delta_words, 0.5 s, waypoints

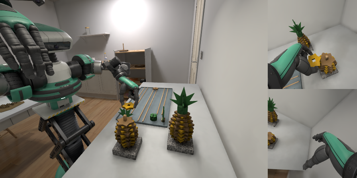R -224 39 274, 0 100 0, 83 0 -56, 96, tips 15 -12 123, 21 106 124, 4 106 125, -13 107 122, -28 104 102. L -40 267 510, -13 92 -38, -94 0 33, 27, tips 15 -17 124, 15 -74 125, 6 -45 62, -10 -42 57, -22 -42 51. Base. Camera 468, -2 35 94, 100 7 0

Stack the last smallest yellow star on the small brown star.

R away 2 tipaway 0t500500500 L left 2 up 7 near 8 tipnear 1 close 15t501489498i501512498m500500500r500501501l500500500 B500500500
